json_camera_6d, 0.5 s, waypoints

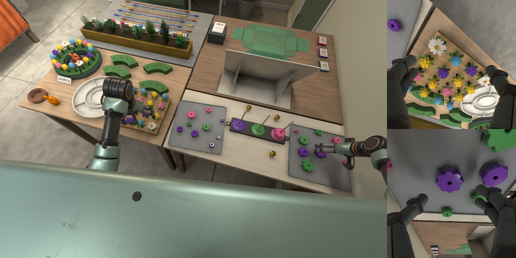R 643 99 782, 3 14 99, -99 -11 5, 76, tips 0 -48 146, 12 46 147, -12 46 146. L -247 -47 738, -4 34 94, -94 30 -15, 112, tips 0 65 145, 12 -64 147, -12 -64 147. Base. Camera 815, 0 -44 -90
{"right": {"position": [0.643, 0.099, 0.782], "rotation": [-0.120, 0.984, -0.135, -0.992, -0.114, 0.051], "gripper": 0.076, "thumb": [0.000, -0.048, 0.146], "index": [0.012, 0.046, 0.147], "middle": [-0.012, 0.046, 0.146]}, "left": {"position": [-0.247, -0.047, 0.738], "rotation": [0.336, 0.891, -0.306, -0.941, 0.303, -0.150], "gripper": 0.112, "thumb": [0.000, 0.065, 0.145], "index": [0.012, -0.064, 0.147], "middle": [-0.012, -0.064, 0.147]}, "base": [0.000, 0.000, 0.000]}

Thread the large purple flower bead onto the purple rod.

{"right": {"position": [0.651, 0.104, 0.787], "rotation": [-0.110, 0.984, -0.136, -0.993, -0.104, 0.052], "gripper": 0.077, "thumb": [0.000, -0.047, 0.146], "index": [0.012, 0.047, 0.147], "middle": [-0.012, 0.046, 0.146]}, "left": {"position": [-0.247, -0.046, 0.738], "rotation": [0.336, 0.891, -0.306, -0.941, 0.303, -0.150], "gripper": 0.112, "thumb": [0.000, 0.065, 0.146], "index": [0.012, -0.064, 0.147], "middle": [-0.012, -0.064, 0.147]}, "base": [0.000, 0.000, 0.000]}
